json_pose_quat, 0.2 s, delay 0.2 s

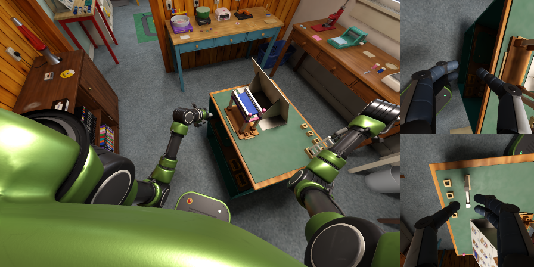R 600 -533 232, 1 0 -100, -57 82 0, 25, tips 0 -22 145, 12 20 146, -12 21 146. L 556 142 141, 37 -3 -93, 61 -75 26, 34, tips 0 26 146, 12 -25 146, -12 -25 146. Base. Camera 97 18 835, 47 15 -87, 30 -96 0
{"right": {"position": [0.600, -0.533, 0.232], "rotation": [0.003, -0.300, 0.954, 0.000], "gripper": 0.025, "thumb": [0.000, -0.022, 0.145], "index": [0.012, 0.020, 0.146], "middle": [-0.012, 0.021, 0.146]}, "left": {"position": [0.556, 0.142, 0.141], "rotation": [0.079, 0.919, 0.346, 0.172], "gripper": 0.034, "thumb": [0.000, 0.026, 0.146], "index": [0.012, -0.025, 0.146], "middle": [-0.012, -0.025, 0.146]}, "base": [0.000, 0.000, 0.000]}

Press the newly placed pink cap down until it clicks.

{"right": {"position": [0.600, -0.532, 0.194], "rotation": [-0.002, -0.296, 0.955, 0.000], "gripper": 0.018, "thumb": [0.000, -0.018, 0.145], "index": [0.012, 0.017, 0.146], "middle": [-0.012, 0.017, 0.146]}, "left": {"position": [0.556, 0.141, 0.141], "gripper": 0.033, "index": [0.012, -0.024, 0.146]}}
